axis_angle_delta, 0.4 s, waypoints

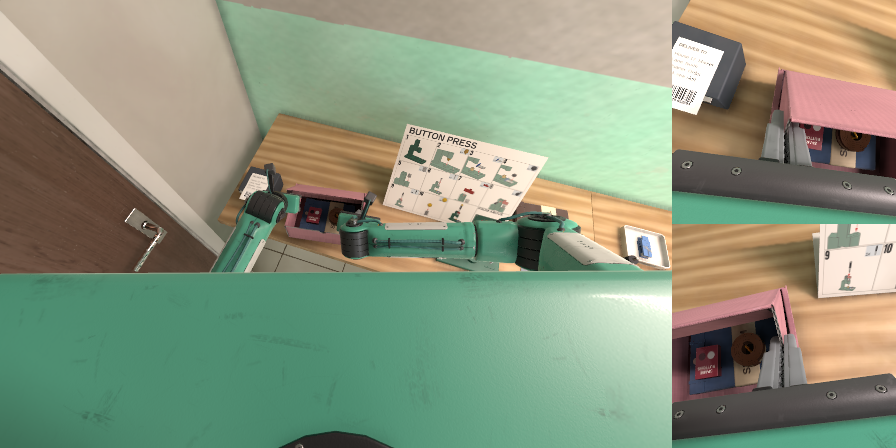R 508 -77 947, 69 -14 -71, -21 -98 -1, 2. L 568 143 951, 63 -12 -77, -16 -99 2, 2. Base. Camera 116 -1 1696, 43 0 -90, 0 -100 0

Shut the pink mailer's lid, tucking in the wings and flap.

right position: -1.6 0.2 -3.5; rotation: -0.27 -0.96 0.10 15.4; gripper: 0.3
left position: -1.8 0.5 -3.3; rotation: -0.14 -0.99 -0.08 15.5; gripper: 0.3
base: 0.0 0.0 0.0
